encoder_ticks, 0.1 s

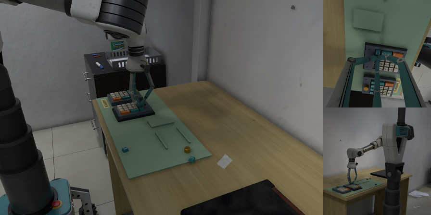R joints 77 31 -106 112 69 -74 -73, 485 -46 46, 0 -1 -100, -93 36 -1, 0, tips 0 -6 199, 5 3 200, -4 3 200. Torso joints 400. Base. Camera 222 -960 528, 32 82 -47, 93 -37 -2
2929,2396,839,3320,2837,1207,1219,0,0,-6,199,5,3,200,-4,3,200,400,0,0,2048

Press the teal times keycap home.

2927,2395,837,3319,2835,1208,1215,0,0,-1,198,-1,-1,197,2,-1,197,400,0,0,2048
